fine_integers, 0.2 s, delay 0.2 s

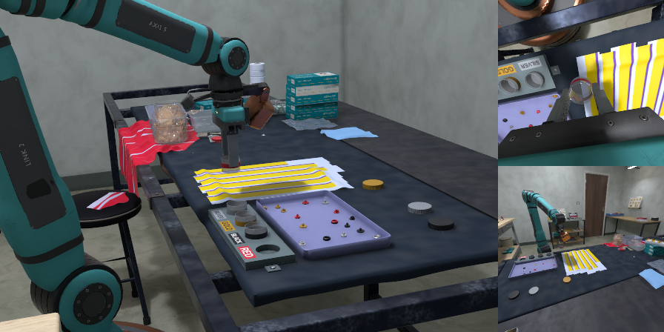R 431 129 101, 0 1 -100, 8 100 1, 41. Camera -7 -1170 464, 33 90 -27, 93 -36 -5
43114,12928,10132,1303,31372,112,4110

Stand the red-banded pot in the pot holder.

41262,1188,10169,1297,31354,-57,3708
